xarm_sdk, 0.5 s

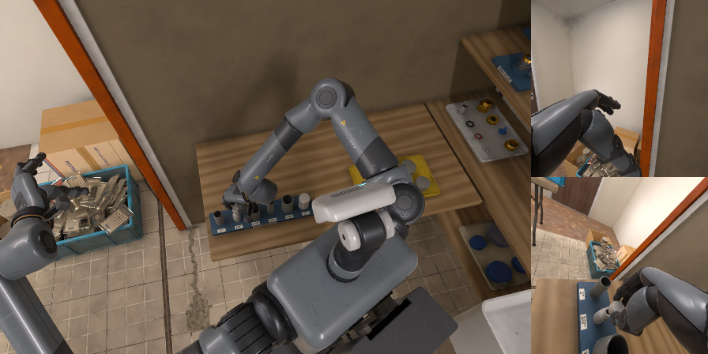R 474 18 117, 1 0 -100, 91 42 1, 18, tips 16 31 123, 25 65 124, 6 66 124, -14 42 56. L 567 373 570, 51 -53 -67, -86 -37 -35, 96, tips 17 13 122, 29 -106 123, 6 -107 125, -18 -107 121. Camera -19 228 1208, 42 -29 -86, -59 -80 -2
right.set_servo_cartesian([474.1, 18.4, 117.3, 179.6, -0.1, 115.0])
right.set_gripper_position(159)
right.move_thumb(16.5, 30.8, 122.7)
right.move_index(25.2, 64.9, 124.2)
right.move_middle(5.6, 65.8, 124.3)
right.move_ring(-13.5, 42.3, 56.2)
left.set_servo_cartesian([566.8, 373.4, 570.3, -152.2, -40.3, -85.4])
left.set_gripper_position(850)
left.move_thumb(16.9, 12.6, 122.0)
left.move_index(29.1, -106.0, 123.5)
left.move_middle(5.6, -106.9, 124.6)
left.move_ring(-18.0, -107.0, 121.0)

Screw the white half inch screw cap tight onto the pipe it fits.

right.set_servo_cartesian([475.8, 22.6, 86.1, 179.6, -0.1, 115.0])
right.set_gripper_position(28)
right.move_thumb(22.0, 68.8, 104.0)
right.move_index(23.2, 43.7, 116.2)
right.move_middle(5.6, 44.2, 114.3)
right.move_ring(-13.4, 42.4, 56.1)
left.set_servo_cartesian([566.4, 372.5, 570.8, -152.2, -40.3, -85.5])
